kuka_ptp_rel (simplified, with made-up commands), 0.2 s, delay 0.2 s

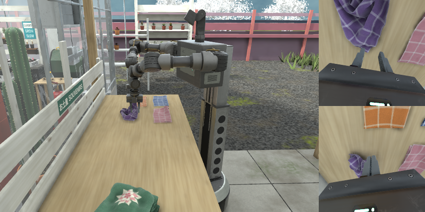R joints 96 45 -119 119 -60 -7 73, 442 -284 893, 3 10 -99, -100 6 -2, 2. L joints 91 -16 -116 72 -63 9 -109, 483 -92 873, -1 -4 -100, -94 33 0, 40. Torso joints 772. Base. Camera 854 1376 1486, -33 -87 -36, -94 35 0

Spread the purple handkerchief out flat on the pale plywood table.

R: GRIP(0.1)
L: PTP_REL {A1 -0.35, A2 -0.45, A3 -2.05, A4 -1.06, A5 1.16, A6 0.93, A7 -5.24}
